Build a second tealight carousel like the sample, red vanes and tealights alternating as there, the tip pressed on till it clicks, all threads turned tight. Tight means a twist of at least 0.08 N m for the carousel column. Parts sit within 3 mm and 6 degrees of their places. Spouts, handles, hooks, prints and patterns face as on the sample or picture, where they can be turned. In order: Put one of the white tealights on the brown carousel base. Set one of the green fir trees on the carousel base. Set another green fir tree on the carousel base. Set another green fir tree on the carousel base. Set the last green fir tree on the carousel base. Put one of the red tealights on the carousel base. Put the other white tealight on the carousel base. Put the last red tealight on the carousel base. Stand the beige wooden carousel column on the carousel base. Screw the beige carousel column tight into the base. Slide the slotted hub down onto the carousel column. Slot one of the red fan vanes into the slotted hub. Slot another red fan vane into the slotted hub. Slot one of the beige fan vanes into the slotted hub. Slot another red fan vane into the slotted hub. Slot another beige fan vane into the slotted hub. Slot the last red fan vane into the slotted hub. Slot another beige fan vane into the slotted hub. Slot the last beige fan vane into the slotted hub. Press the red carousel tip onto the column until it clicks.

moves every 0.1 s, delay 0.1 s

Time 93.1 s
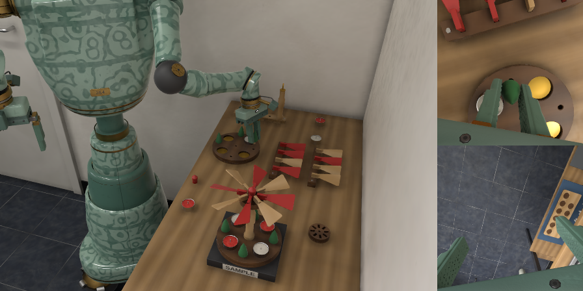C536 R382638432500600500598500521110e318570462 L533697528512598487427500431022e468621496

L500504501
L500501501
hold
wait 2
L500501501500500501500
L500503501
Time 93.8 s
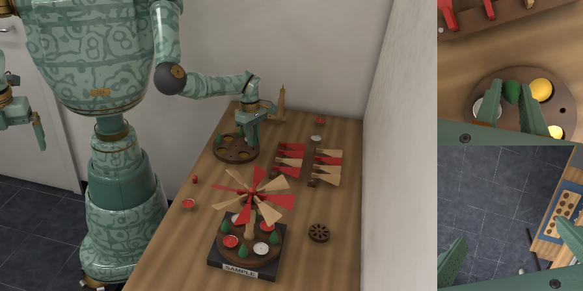C536 R382638432500600500598500521110e318570462 L533700527512598487427500432022e468622497

L500505501500500501500
L499506501
L499506500
L499506500
L500505500
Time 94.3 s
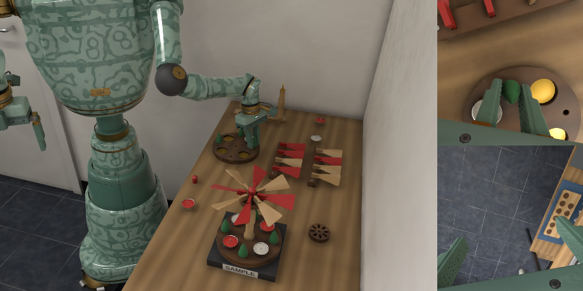C536 R382638432500600500598500521110e318570462 L532703527511599487427499432022e468624498

L500506501
L500507501
L500508500
L500509500
L499510500
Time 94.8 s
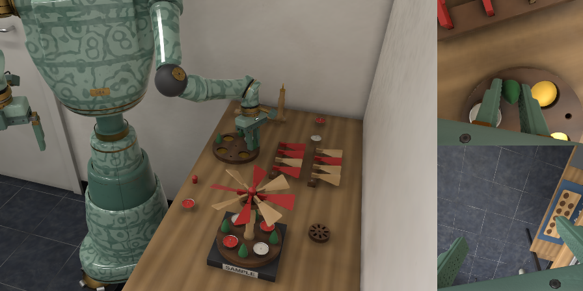C536 R382638432500600500598500521110e317570462 L532704527511599487427500432022e468625499

L499510501
hold
L500501500
hold
hold
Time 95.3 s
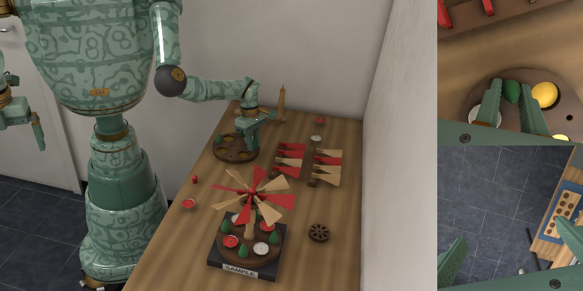C536 R382638432500600500598500521110e318570462 L532705527511599487427500432022e468625499

hold
hold
hold
L500500500
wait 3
L500500500500500500510
